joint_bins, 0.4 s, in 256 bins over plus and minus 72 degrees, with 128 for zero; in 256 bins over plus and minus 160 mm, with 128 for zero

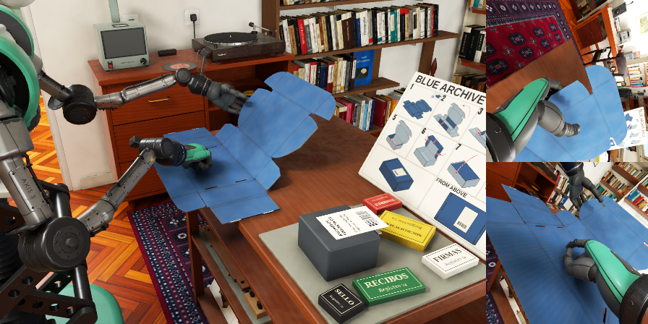R joints 20 23 -37 112 12 -49 15, 504 -10 720, 27 17 -95, 81 49 32, 0, tips 33 78 94, 29 110 121, 5 40 64, -10 38 59, -22 37 54. L joints 45 18 -16 76 52 -43 87, 733 127 859, 44 -89 -8, -71 -40 58, 70, tips 15 -5 124, 21 -89 125, 4 -90 125, -12 -90 121, -27 -90 109. Torso joints 181. Base. Camera 188 -1024 1298, 37 81 -46, 91 -42 -2

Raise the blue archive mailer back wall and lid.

128 128 128 128 128 128 128 0 128 128 128 128 128 128 128 128 128 128 128 128 128 128 128 132 134 131 117 142 124 122 186 128 128 128 128 128 128 128 128 128 128 128 128 128 128 128 128 128 128 128
